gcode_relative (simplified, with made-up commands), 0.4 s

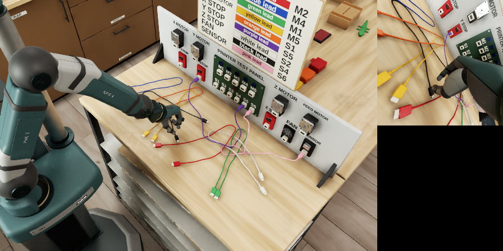R 134 507 34, 26 5 -96, -19 98 0, 5, tips 16 33 123, 16 64 124, 7 43 72. Base. Camera 715 27 1009, -45 42 -78, 69 72 -1

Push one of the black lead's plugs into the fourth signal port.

G91 G1 X18.0 Y75.5 Z13.2 A0.4 B-2.4 C2.3 S13.1
M100 (thumb) -1.4 -21.9 7.3
M100 (index) -2.5 17.7 6.8
M100 (middle) 0.0 -0.1 3.1
